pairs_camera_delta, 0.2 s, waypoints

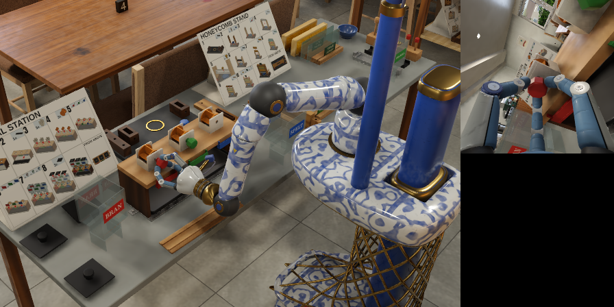R -201 31 1828, -76 -44 48, -10 80 59, 27, tips 0 -21 145, 19 11 145, -19 11 145. Base. Camera 1342, 1 -79 -62

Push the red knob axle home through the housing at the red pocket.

position x=-4 y=-2 z=+3 rotation rx=+0.2 ry=+0.0 rz=+0.0 grip=-15 thumb thumb_x=+0 thumb_y=+20 thumb_z=-11 index index_x=-27 index_y=-14 index_z=-17 middle middle_x=+27 middle_y=-15 middle_z=-17
